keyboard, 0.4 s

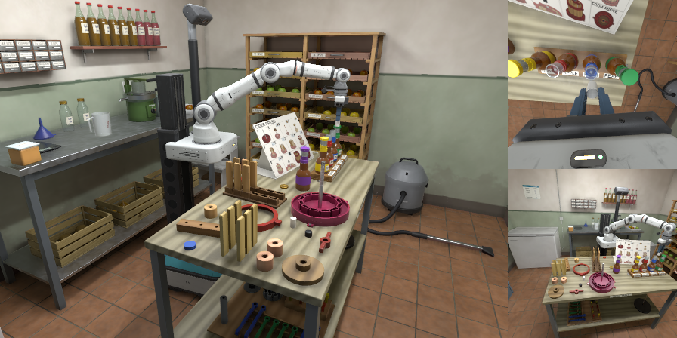R 456 370 1752, 0 100 0, 29 0 96, 21. Base. Camera 647, 0 35 93, 100 0 0

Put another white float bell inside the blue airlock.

> a15 f14 w4 x2
